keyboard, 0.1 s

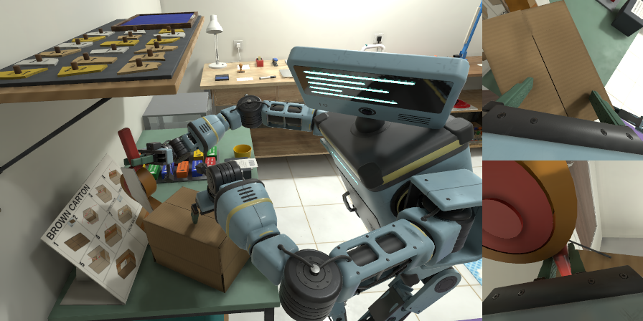R -346 474 802, -49 -29 -82, 87 -17 -46, 22. L -100 594 701, -22 88 43, 89 0 45, 109. Base. Camera 802, -2 51 86, 100 4 0

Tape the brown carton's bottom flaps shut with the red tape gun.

R> x22
